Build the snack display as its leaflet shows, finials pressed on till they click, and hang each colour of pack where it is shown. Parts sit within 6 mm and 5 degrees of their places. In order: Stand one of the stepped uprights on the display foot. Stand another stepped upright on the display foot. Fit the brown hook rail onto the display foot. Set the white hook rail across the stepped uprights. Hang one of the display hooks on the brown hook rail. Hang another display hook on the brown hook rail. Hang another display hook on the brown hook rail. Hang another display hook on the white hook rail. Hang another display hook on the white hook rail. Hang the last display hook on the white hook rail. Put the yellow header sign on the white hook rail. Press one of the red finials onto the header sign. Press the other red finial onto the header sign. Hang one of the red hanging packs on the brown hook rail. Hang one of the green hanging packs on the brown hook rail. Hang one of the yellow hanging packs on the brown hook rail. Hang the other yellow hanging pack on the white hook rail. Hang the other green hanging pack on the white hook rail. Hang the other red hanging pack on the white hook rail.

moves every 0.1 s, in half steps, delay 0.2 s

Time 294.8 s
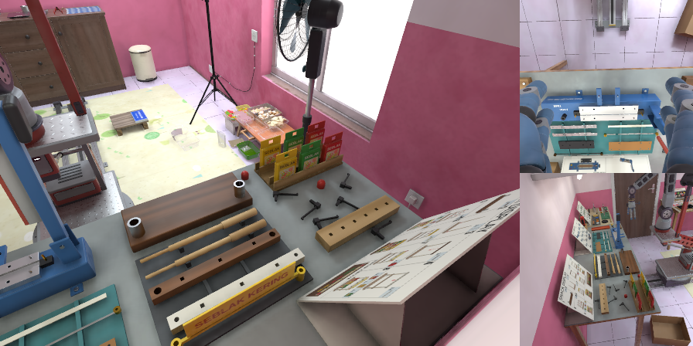C540 R344569353501600500585500552126t518426647i518574647m482574647r482426647e313460429

hold
B500500504
B500500516
B500500532
B500500549
B500500561
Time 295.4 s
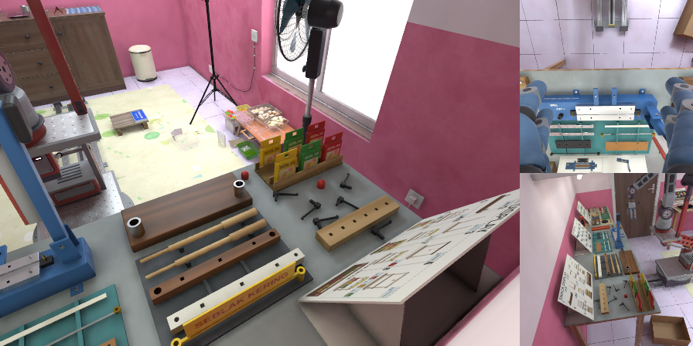C540 R350569356501600500583499555126t518426647i518574647m482574647r482426647e315460431

B501500571
B501500576
B501500577
B500500573
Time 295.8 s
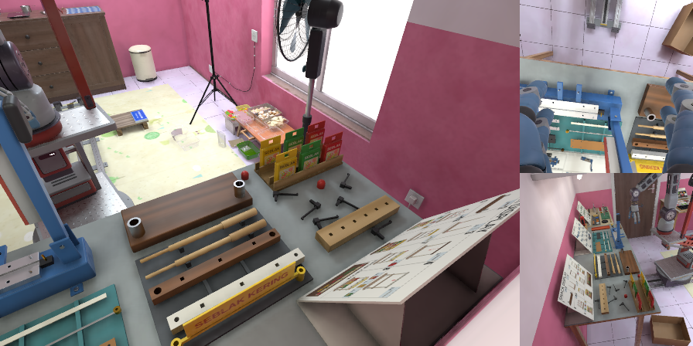C540 R374569372501600500571500570126t518426647i518574647m482574647r482426647e327460439

B500500566
B500500555
B500500542
B500500525
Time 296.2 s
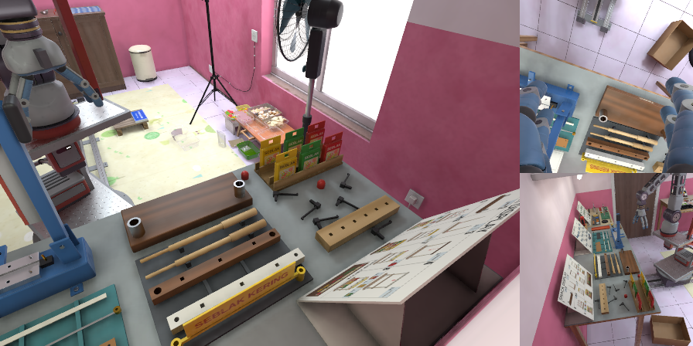C540 R395569393500600500557500582126t518426647i518574647m482574647r482426647e336460450

hold
hold
hold
hold
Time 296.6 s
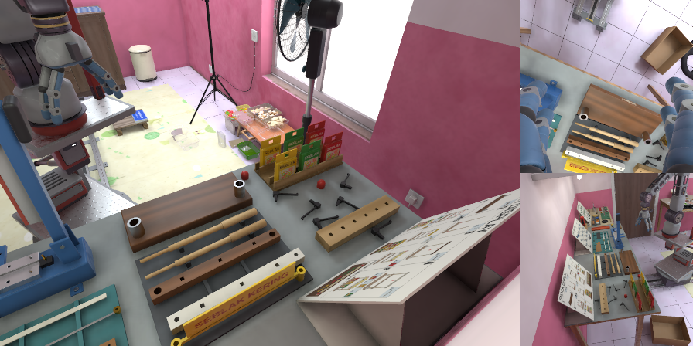C540 R399569398501600500553500585126t518426647i518574647m482574647r482426647e338460453

hold
E495499
E475496
E442490
E407484
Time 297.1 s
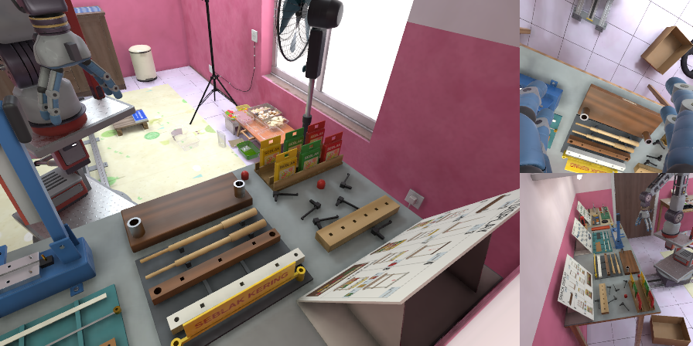C540 R399569398501600500553500584126t518426647i518574647m482574647r482426647e338460453

E379480
E367478
E372479
E396482
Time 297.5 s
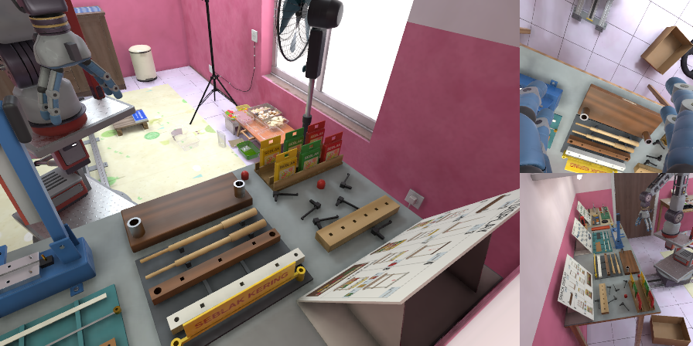C540 R399569398501600500553500585126t518426647i518574647m482574647r482426647e338460453

E432488
hold
hold
hold
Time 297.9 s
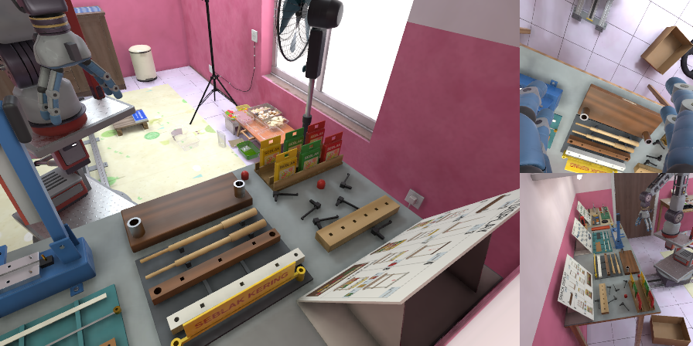C540 R399569398501600500553500585126t518426647i518574647m482574647r482426647e338460453

hold
hold
hold
R523516487500490500500t500501500i500499500m500499500r500501500
R547532474500480500500t500505500i500495500m500495500r500505500
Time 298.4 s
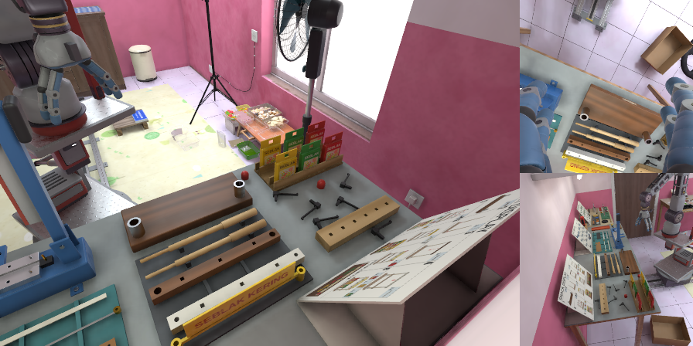C540 R399569398501600500553500585126t518426647i518574647m482574647r482426647e338460453

R572548460500468500500t500508500i500492500m500492500r500508500
R582554454500462500500t500510500i500490500m500490500r500510500
R595562447500458500500t500510500i500490500m500490500r500510500
R598566445500458500500t500508500i500490500m500490500r500510500
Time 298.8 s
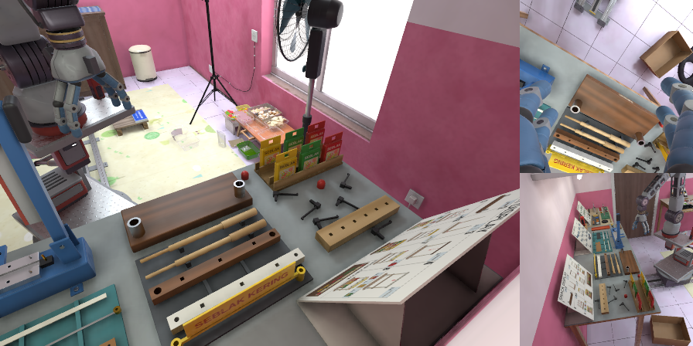C540 R412577391500600500536500593115t518434647i518565647m482565647r482435647e351462441

R601566445499456499500t500506500i500490500m500490500r500510500
R600568443499456499500t500505500i500489500m500489500r500511500
R601566445499456499500t500506500i500489500m500489500r500511500
R602566443499456499500t500507500i500489500m500489500r500511500
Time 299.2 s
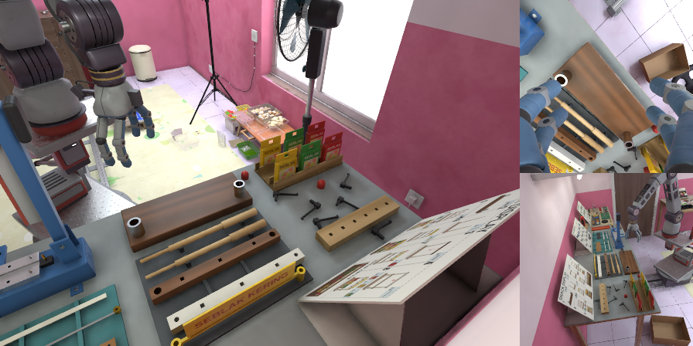C540 R432591380500600500507500600093t518444647i518553647m482553647r482447647e372471426

R602566443499454499500t500508500i500489500m500489500r500511500
R600568443499454499500t500508500i500489500m500489500r500511500
R598568445500456500500t500508500i500489500m500489500r500511500
R594566446500460500500t500508500i500488500m500488500r500512500
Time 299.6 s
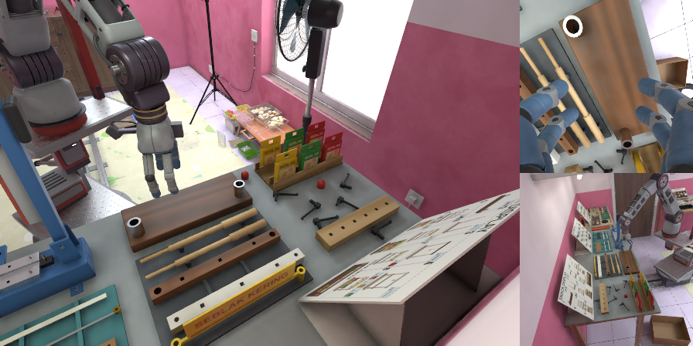C540 R452604369499600500476500597070t518453647i518540647m482540647r482460647e390486414

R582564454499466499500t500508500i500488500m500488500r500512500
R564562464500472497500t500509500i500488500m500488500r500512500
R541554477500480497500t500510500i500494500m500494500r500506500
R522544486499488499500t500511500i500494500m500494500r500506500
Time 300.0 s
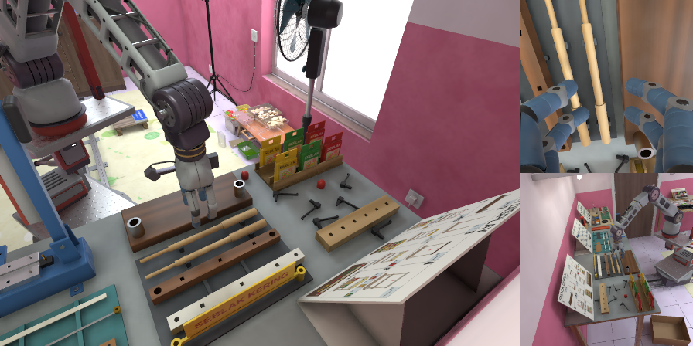C540 R468617360499600501453499588046t518464647i518526647m482526647r482474647e404504405

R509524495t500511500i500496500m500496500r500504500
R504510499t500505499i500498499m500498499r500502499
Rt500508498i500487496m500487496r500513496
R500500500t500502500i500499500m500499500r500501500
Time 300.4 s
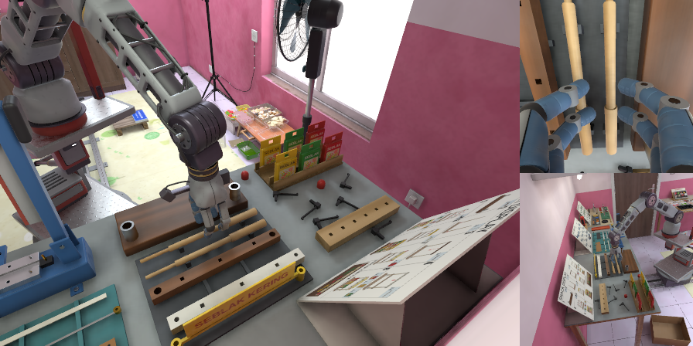C540 R471623358500600500448500585028t518476647i518520647m482520647r482480647e407509403

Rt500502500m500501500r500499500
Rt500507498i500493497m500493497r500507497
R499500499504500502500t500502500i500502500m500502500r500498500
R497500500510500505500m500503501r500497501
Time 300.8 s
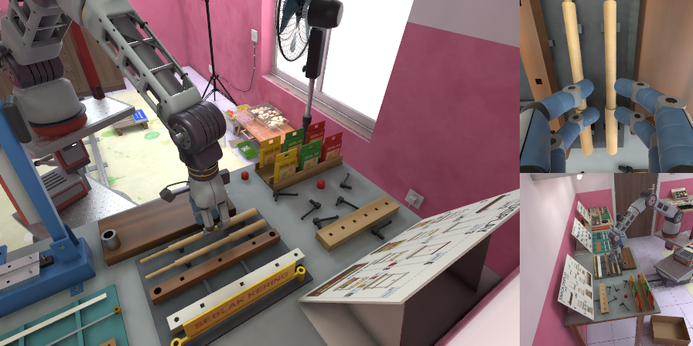C540 R471623358500600500448500586020t518480646i518516646m482516645r482484645e407509403

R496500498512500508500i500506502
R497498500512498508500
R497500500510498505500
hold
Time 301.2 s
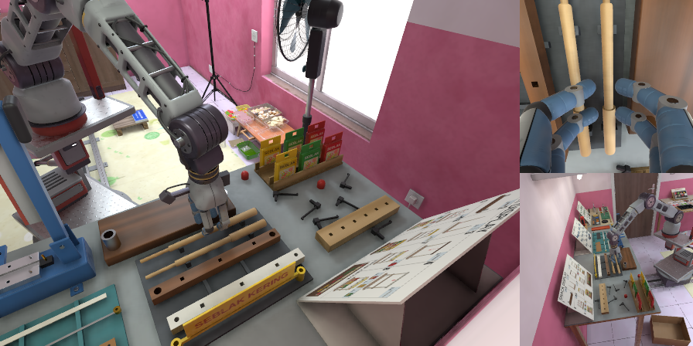C540 R471623358496600507448492585021t518481646i518518646m482518646r482482646e408512401

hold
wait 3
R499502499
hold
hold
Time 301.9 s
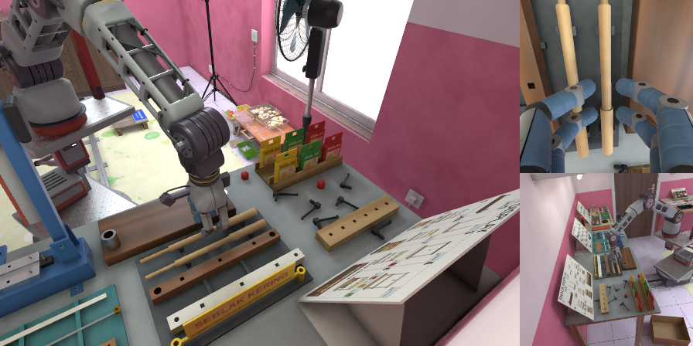C540 R470623358495599509448490585021t518481646i518518646m482519646r482481646e408513401

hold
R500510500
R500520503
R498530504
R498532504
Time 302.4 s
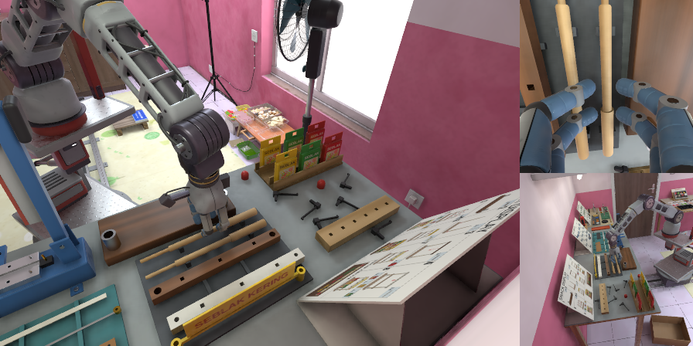C540 R470625358495599509448489585021t518481646i518518646m482519646r482481646e408514400

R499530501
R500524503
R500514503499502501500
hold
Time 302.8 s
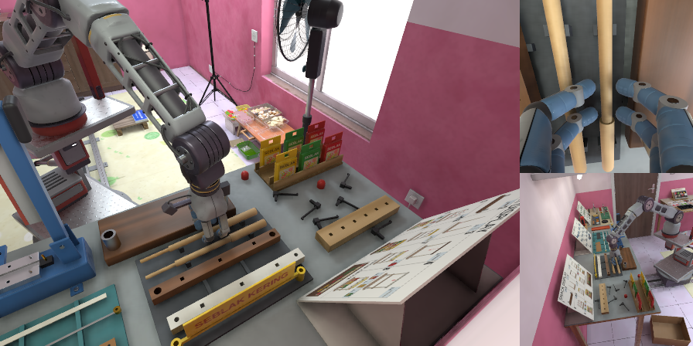C540 R470631359495599509448489585021t518481646i518519646m482519646r482481646e410517399

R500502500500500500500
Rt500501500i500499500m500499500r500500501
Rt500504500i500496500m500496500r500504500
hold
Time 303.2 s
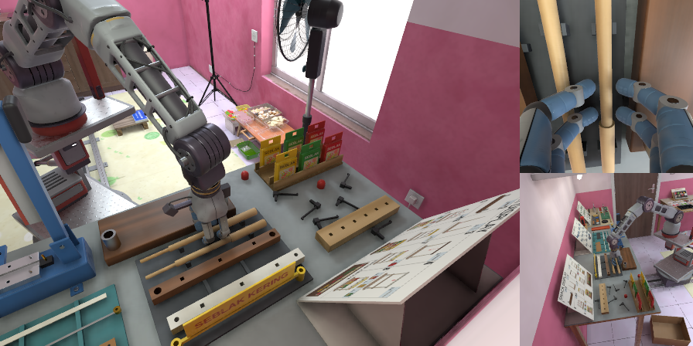C540 R470632359495599509448490585021t518481646i518518646m482519646r482482646e410517400

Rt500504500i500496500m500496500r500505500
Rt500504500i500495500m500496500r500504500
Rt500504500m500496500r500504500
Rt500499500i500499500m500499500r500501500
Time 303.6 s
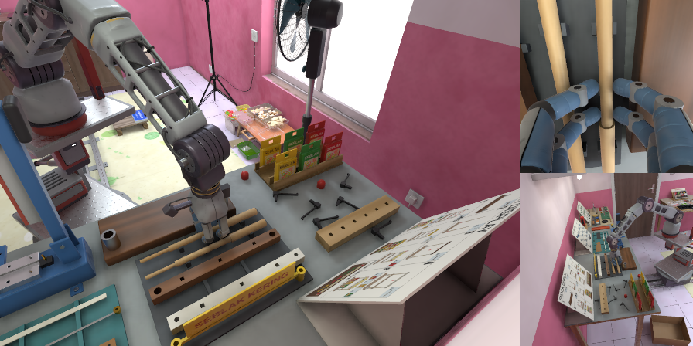C540 R470632359495599509448490585011t518486647i518514647m482514647r482486647e410517399

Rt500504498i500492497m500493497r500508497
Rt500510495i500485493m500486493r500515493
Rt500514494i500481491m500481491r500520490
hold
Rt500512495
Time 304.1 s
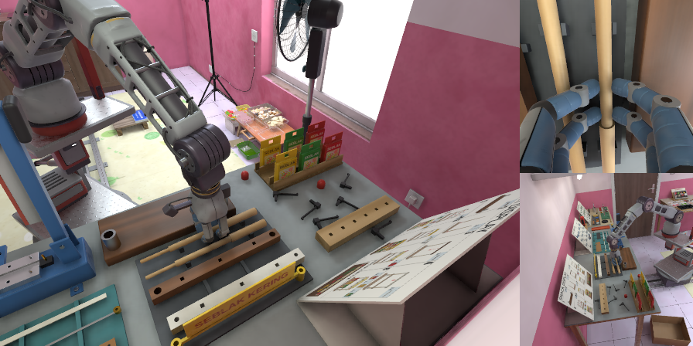C540 R470632359495599509448490585009t518487646i518512646m482512646r482487646e410517399

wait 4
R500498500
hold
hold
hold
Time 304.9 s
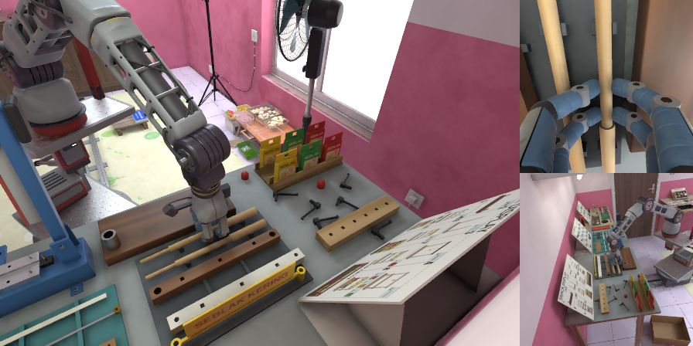C540 R470632359495599509448490585008t518488646i518512646m482512645r482488646e410517400

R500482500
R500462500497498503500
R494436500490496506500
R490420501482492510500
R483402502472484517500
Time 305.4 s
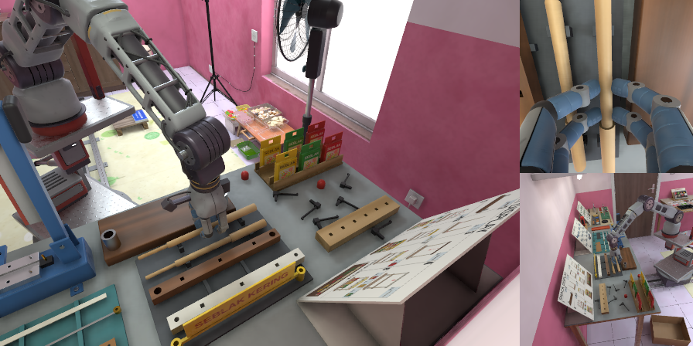C540 R469625359493600506447491584008t518488646i518512646m482512645r482488646e409513402

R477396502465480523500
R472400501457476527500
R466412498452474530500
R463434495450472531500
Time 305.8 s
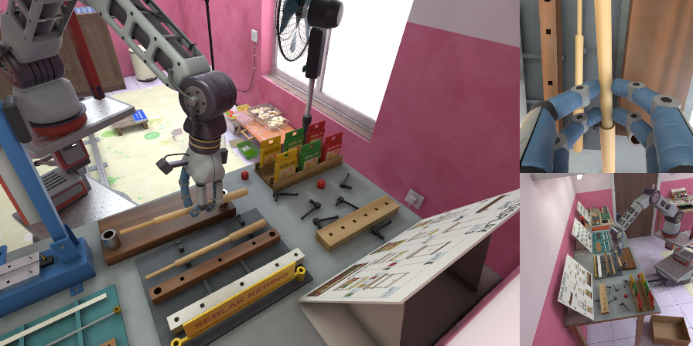C540 R465605358480596482438501578008t518488646i518512646m482512645r482488646e406501412

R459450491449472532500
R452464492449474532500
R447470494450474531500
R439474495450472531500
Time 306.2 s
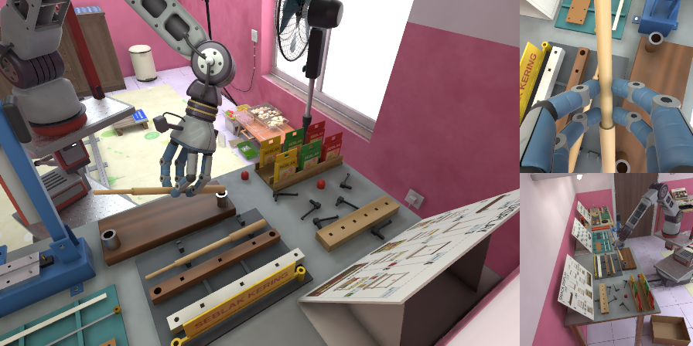C540 R456593356468578447423511563008t518488646i518512646m482512645r482488646e404493423

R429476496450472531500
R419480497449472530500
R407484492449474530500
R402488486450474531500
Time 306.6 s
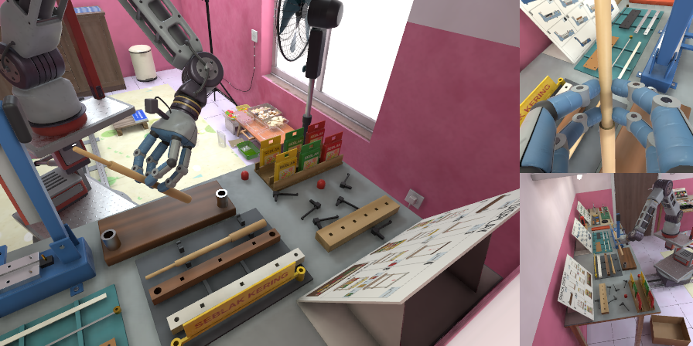C540 R442588354467548418411512543008t518488646i518512646m482512645r482488646e402489429

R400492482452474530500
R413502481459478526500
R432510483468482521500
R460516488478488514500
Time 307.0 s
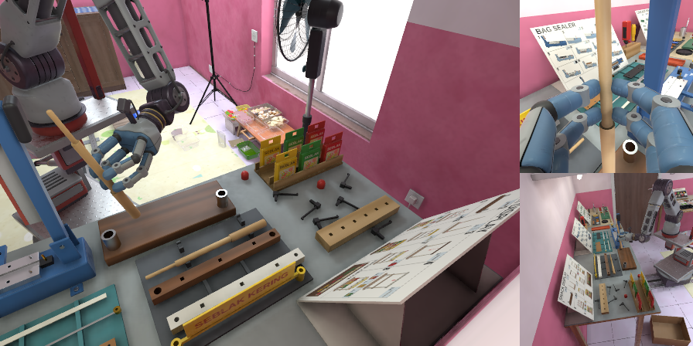C540 R423585350477512403403504524008t518488646i518512646m482512645r482488646e403491426

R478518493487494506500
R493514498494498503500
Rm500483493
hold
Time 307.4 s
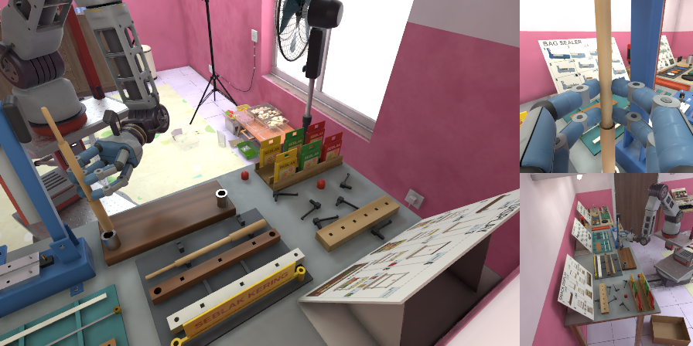C540 R417588348482501402402500518008t518488646i518512646m482512645r482488646e406496421

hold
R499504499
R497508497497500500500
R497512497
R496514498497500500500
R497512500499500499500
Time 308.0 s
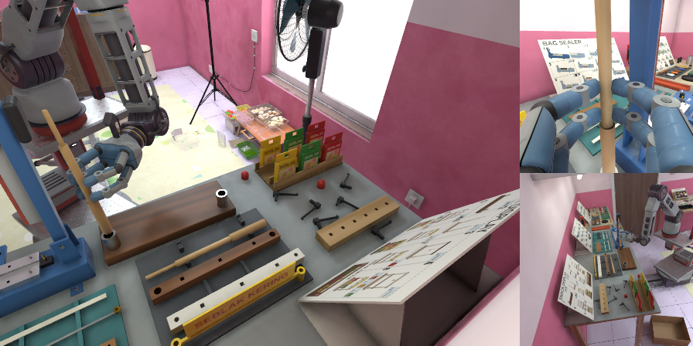C540 R417589348482499402402500518008t518488646i518512646m482512645r482488646e407498420

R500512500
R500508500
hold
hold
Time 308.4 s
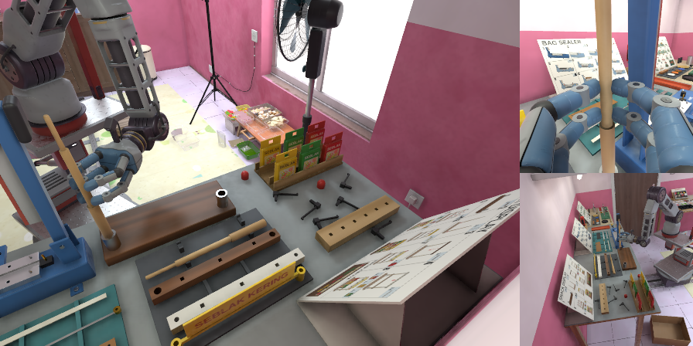C540 R417591348482499402402501518008t518488646i518512646m482512646r482488646e409500419

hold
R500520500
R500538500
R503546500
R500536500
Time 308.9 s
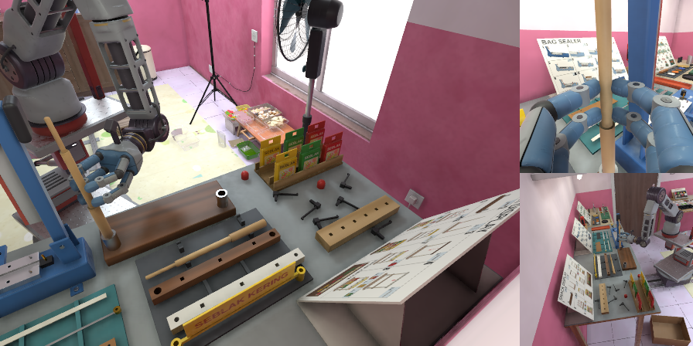C540 R416594348482499402402501518008t518488646i518512646m482512646r482488646e411503418

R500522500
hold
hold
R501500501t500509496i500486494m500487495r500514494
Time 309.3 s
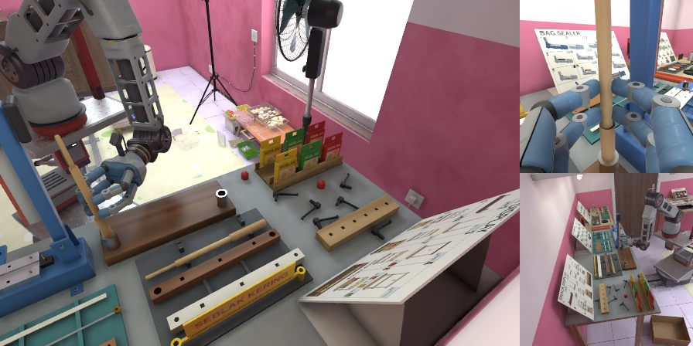C540 R417600348482499402402501518008t518488646i518512646m482512646r482488646e414508416

R500500503t500503499i500495499m500496499r500505499
R500500503t500499500i500501500m500501500r500499500
R500500503
R501500504
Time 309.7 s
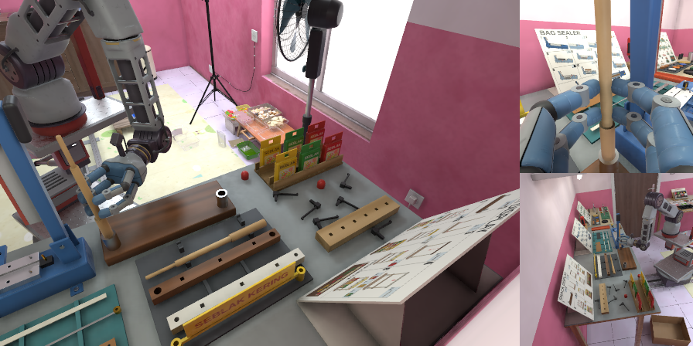C540 R417600348482499402402501518010t518486646i518513646m482513646r482487647e414508417

R503500506t500499500i500501500m500501500r500500499
R506500519501500499500t500497500i500503500m500503500r500497500
R514500533504502496500t500494500i500507500m500506500r500493500
R530502546512506492500i500506500
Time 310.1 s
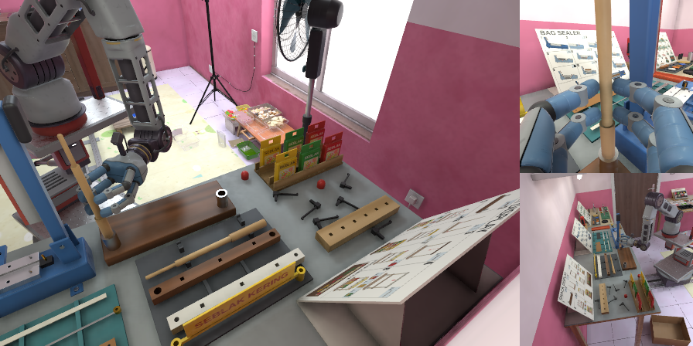C540 R417600350482499402402501518014t518485646i518515646m482515646r482486646e414508418

R544506549521512487500t500499500i500502500m500502500r500498500
R564508550530516479500t500499500i500501500m500501500r500499500
R577512547538520474500
R587512543544522469500
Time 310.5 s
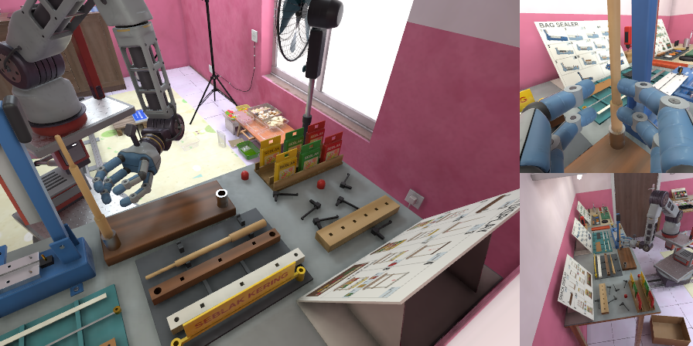C540 R425602360476513404403507525023t518481646i518520646m482520646r482480646e415503428

R591516539549524467500
R591518536550524466500
R590518532550524466500
R583516527549524465500
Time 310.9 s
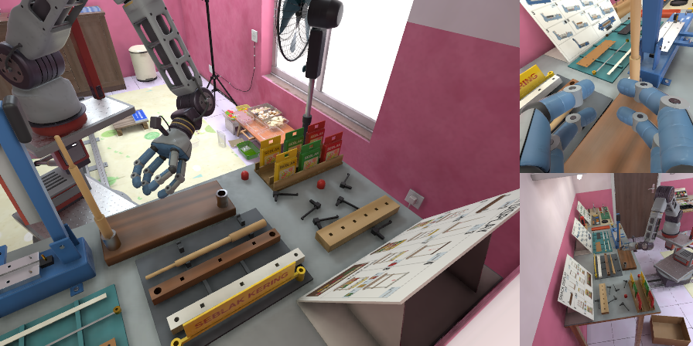C540 R443606368469548418412517544024t518480646i518520646m482520646r482480646e412497434

R577516523549524467500
R567516518549524467500
R559518515550524466500
R550518514550526466500
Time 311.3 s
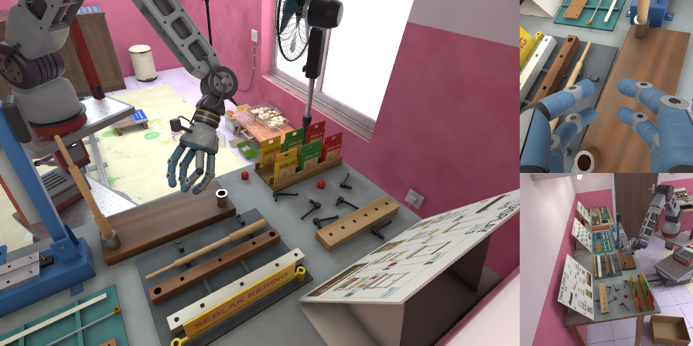C540 R459610375472578444425518563024t518480646i518520646m482520646r482480646e411497431

R545518514549526467500
R540518512547524469500
R533518510544522469500
R529518509540520473500
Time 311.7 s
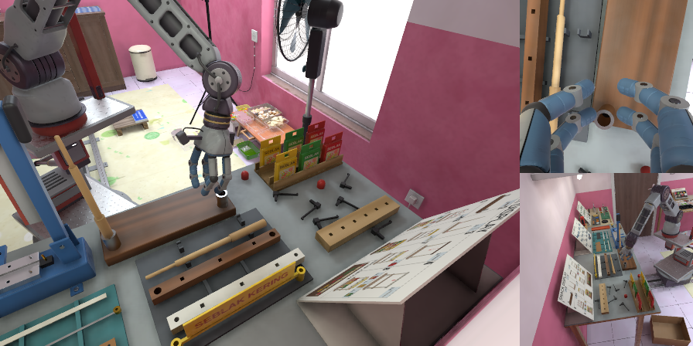C540 R470614378486596477440510580024t518480646i518520646m482520646r482480646e409498423

R522514507532516479500
R511510503519510488500
R501504501509504495500
hold
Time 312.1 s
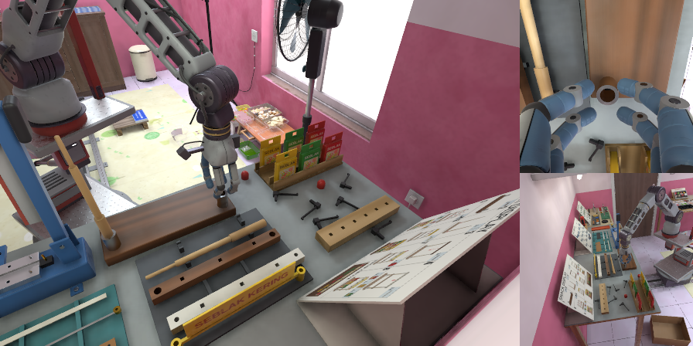C540 R476616381500600499450500587024t518480646i518520646m482520646r482480646e407499417

hold
hold
hold
R500510500
R500522500
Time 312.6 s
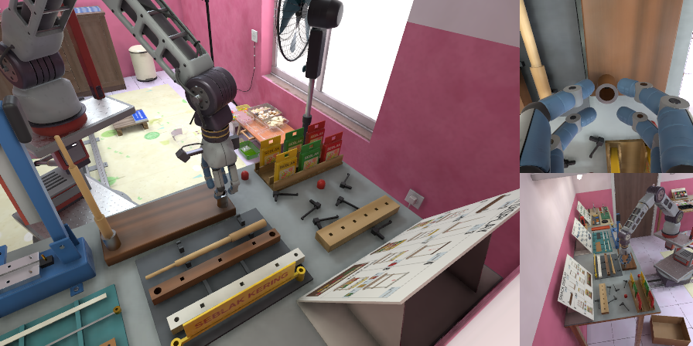C540 R475616381500600500451500587024t518480646i518520646m482520646r482480646e407499417

R499532501
R499534501
R500530500
R500526500
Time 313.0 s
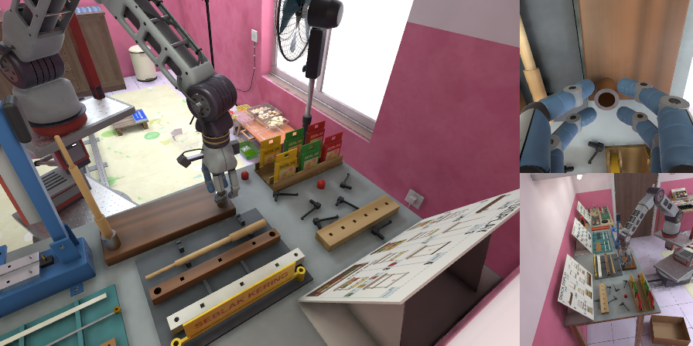C540 R475622381500600500451500587024t518480646i518520646m482520646r482480646e409502416

R499516501
hold
R500500500
Rt500501500i500499500m500499500r500501500
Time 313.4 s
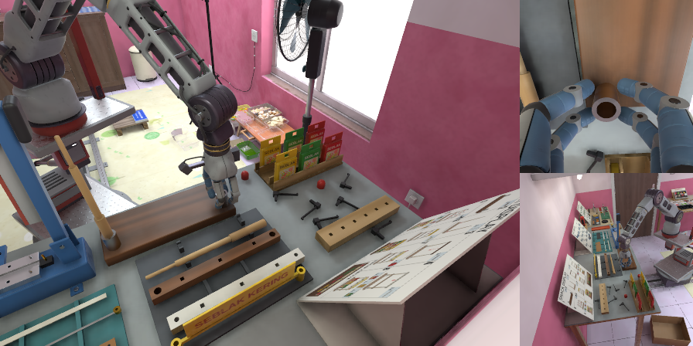C540 R475625381500600500451500587024t518480646i518520646m482520646r482480646e410504415

Rt500504500i500496500m500496500r500504500
hold
Rt500504500i500496500m500496500r500504500
Rt500504500i500496500m500496500r500504500
Rt500504500i500496500m500496500r500504500
Rt500504500i500496500m500496500r500504500
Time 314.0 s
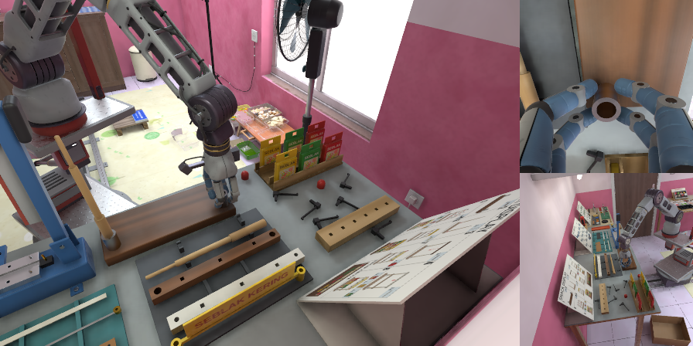C540 R475625381500600500451500587016t518484646i518516646m482516646r482484646e410504415

Rt500504500i500495500m500496500r500504500
Rt500504500i500495500m500496500r500504500
Rt500499500i500495500m500501500r500499500
Rt500503498i500494497m500494497r500506497
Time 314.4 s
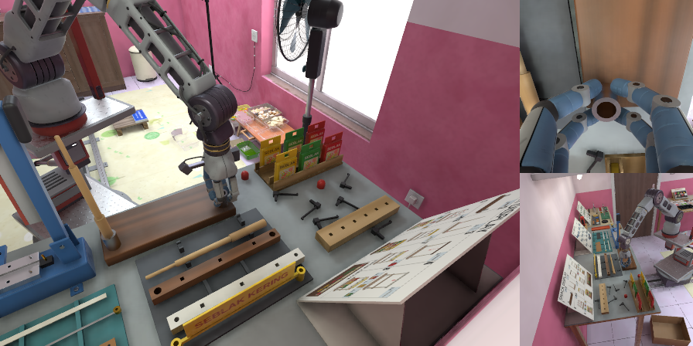C540 R475625381500600500451500587006t518489646i518511647m482512647r482487647e410504415

Rt500512494i500483491m500481491r500519491
Rt500519490i500474484m500472485r500528485
Rt500515492i500478487m500474486
Rt499510495i500482490m500480489r500521489
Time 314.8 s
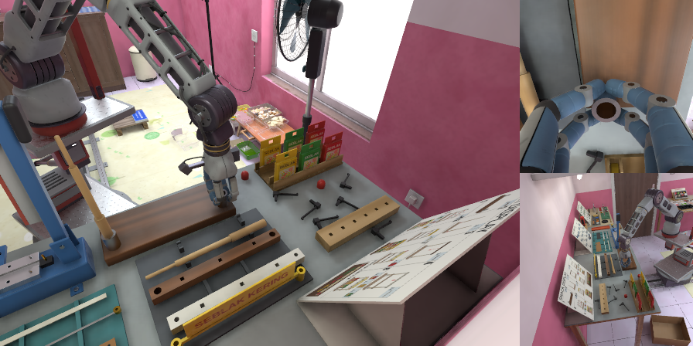C540 R475625381500600500451500587000t519496643i518505644m482507645r482492645e410504415

Rt499510495i500479488m500478488r500524487
Rt499512494i500476486m500475486r500527485
Rt499514492i500475484m500474484r500528483
Ri500474484m500473484r500528483
Rr500528483
R503498500
R508498503499500499500t498514492
R515498508
R525498513
R533498516r500528483
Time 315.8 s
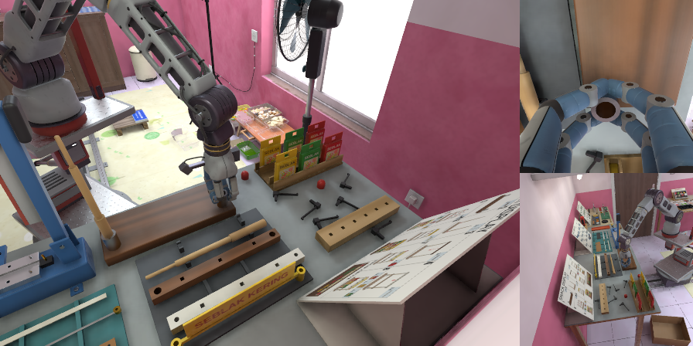C540 R475625381500600500450500587000t520498643i518505644m482506645r482493645e410504415

R534498517
R532498517
R530498519
R527498516
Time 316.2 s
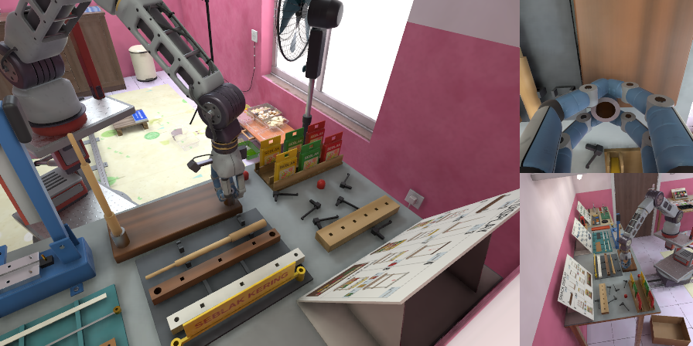C540 R481625384500600500450500587000t520497643i518505644m482506645r482493645e413506417

R526498514
R521498511
hold
hold
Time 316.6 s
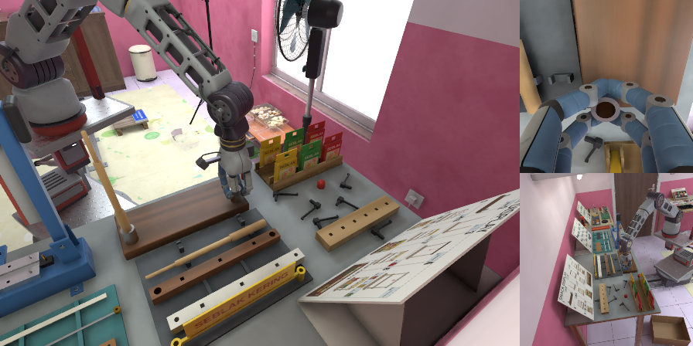C540 R485625386500600500450500587000t520498643i518505644m482506645r482493645e415508418

hold
R504498502t499512493i500477486m500477486r500525485
R501498499t499501499i500491495m500491495r500511494
Rt499487502i500509501m500508500r500494500
Rt499483504i500515503m500514502r500487502
Rt499482504i500517503m500516502r500486502
R500494503t499489502i500515502m500513502r500487502
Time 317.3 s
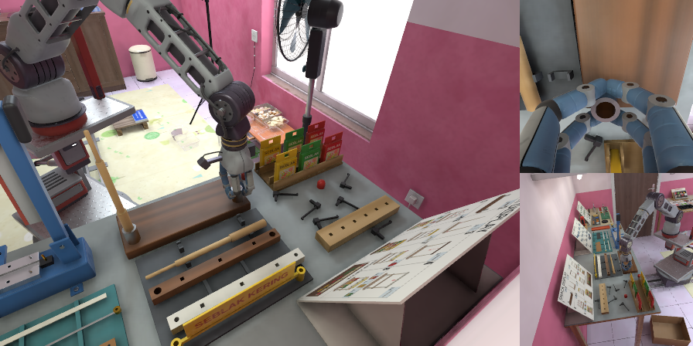C540 R485625386501600500450500587007t519487645i518510645m482511645r482488645e415508418

R499482501t499497500i500506500m500505500r500496500
R496466498t499501500i500500499m500499500r500501500
R489454488496500498500i500497500
R479448476489498494500t500502500i500499500m500499500
